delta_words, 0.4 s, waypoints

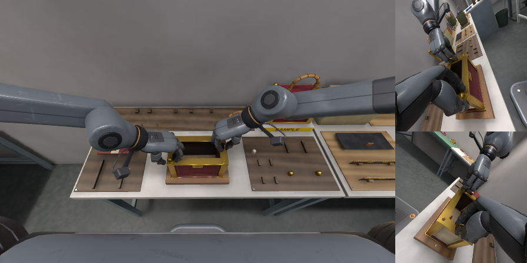R 88 479 272, -1 100 0, -100 -1 0, 0, tips 17 37 123, 24 55 125, 6 52 123, -14 42 57. L -90 475 224, 0 100 0, -92 0 -38, 25, tips 17 -26 124, 25 -68 125, 6 -68 124, -13 -41 66. Base. Head 0 55. Camera 1405, 0 82 57, 100 0 0

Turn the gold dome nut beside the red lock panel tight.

R right 1 down 4 near 1 tipaway 0 open 1t508537480i498474486m500479485r500499500 L away 1 tipaway 0 close 10t500495500i499506500m500504500r500500499 B500500500 E501500
